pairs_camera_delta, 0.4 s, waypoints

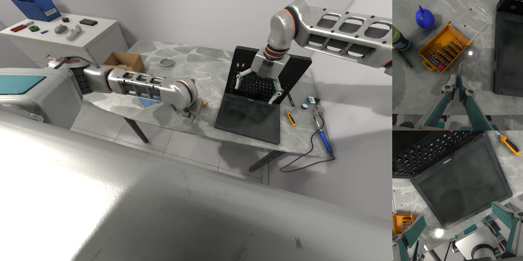R 255 -161 586, 1 50 87, 81 50 -30, 144. L -4 -86 679, 15 13 98, 93 32 -19, 7. Camera 601, 0 -50 -87

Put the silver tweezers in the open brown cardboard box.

R: position x=+0 y=+0 z=+0 grip=+1 | L: position x=-94 y=-105 z=-68 rotation rx=+0.0 ry=-1.5 rz=-1.9 grip=-7
